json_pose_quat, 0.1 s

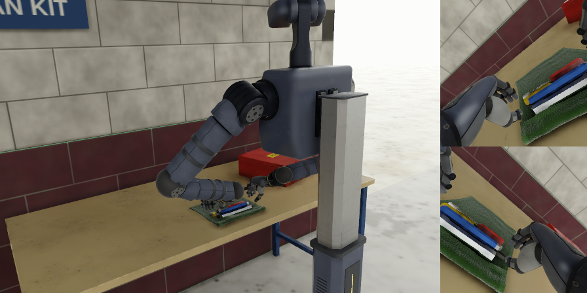R 406 -109 56, 37 1 -93, 93 3 37, 24, tips 15 27 125, 21 66 126, 4 66 125, -13 67 122, -27 69 109. L 415 104 58, 38 -3 -92, -92 6 -38, 24, tips 15 -27 124, 21 -66 126, 4 -67 125, -13 -67 122, -28 -69 109. Base. Camera -714 912 697, 77 -58 -25, -61 -79 -4
{"right": {"position": [0.406, -0.109, 0.056], "rotation": [0.132, 0.683, 0.706, 0.134], "gripper": 0.024, "thumb": [0.015, 0.027, 0.125], "index": [0.021, 0.066, 0.126], "middle": [0.004, 0.066, 0.125], "ring": [-0.013, 0.067, 0.122], "little": [-0.027, 0.069, 0.109]}, "left": {"position": [0.415, 0.104, 0.058], "rotation": [0.132, -0.670, 0.716, -0.144], "gripper": 0.024, "thumb": [0.015, -0.027, 0.124], "index": [0.021, -0.066, 0.126], "middle": [0.004, -0.067, 0.125], "ring": [-0.013, -0.067, 0.122], "little": [-0.028, -0.069, 0.109]}, "base": [0.000, 0.000, 0.000]}

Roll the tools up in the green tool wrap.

{"right": {"position": [0.397, -0.111, 0.045], "rotation": [0.154, 0.679, 0.701, 0.156]}, "left": {"position": [0.407, 0.104, 0.046], "rotation": [0.151, -0.663, 0.715, -0.161]}}
